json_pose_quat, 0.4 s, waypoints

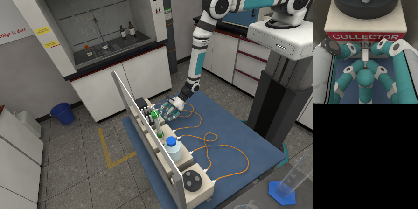R 728 39 61, 79 21 -58, -30 -69 -66, 24, tips 0 -28 146, 27 -9 147, 3 10 147, 12 -17 93, -11 -1 147. Base. Camera 798 718 775, -4 -75 -66, -96 20 -18
{"arm": {"position": [0.728, 0.039, 0.061], "rotation": [0.258, -0.839, 0.295, -0.377], "gripper": 0.024, "thumb": [0.000, -0.028, 0.146], "index": [0.027, -0.009, 0.147], "middle": [0.003, 0.010, 0.147], "ring": [0.012, -0.017, 0.093], "little": [-0.011, -0.001, 0.147]}, "base": [0.000, 0.000, 0.000]}

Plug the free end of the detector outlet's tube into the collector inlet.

{"arm": {"position": [0.723, 0.038, 0.058], "rotation": [0.258, -0.838, 0.295, -0.379], "gripper": 0.022, "index": [0.027, -0.009, 0.146], "middle": [0.001, 0.008, 0.146], "little": [-0.009, 0.000, 0.146]}}
